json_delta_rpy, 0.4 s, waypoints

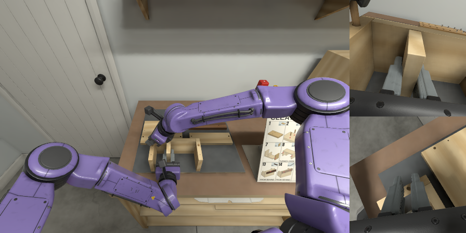R 504 -20 144, 34 47 -82, 82 -58 0, 16. L 478 -91 55, 94 -26 -21, -26 -96 0, 22. Base. Head -15 43. Camera 130 -22 616, 70 -20 -68, -27 -96 0

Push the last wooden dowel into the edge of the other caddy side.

{"right": {"position": {"x": 0.0, "y": 0.0, "z": 8.0}, "rotation": {"roll": -0.1, "pitch": 0.1, "yaw": 0.0}}, "left": {"position": {"x": -0.3, "y": 0.0, "z": 0.5}, "rotation": {"roll": -0.2, "pitch": 0.1, "yaw": 0.2}, "grip": 0.00}, "head": {"pan": 0.2, "tilt": 0.1}}
